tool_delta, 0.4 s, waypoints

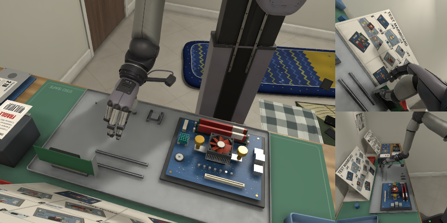R -84 448 360, -23 90 -38, -20 -43 -88, 29, tips 13 18 105, 20 60 105, 5 60 106, -8 34 55. Base. Camera 1361, 4 73 69, 100 -6 0

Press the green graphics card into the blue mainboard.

R394548562528514502499t500500500i500500500m500500500r500501500 B500500500
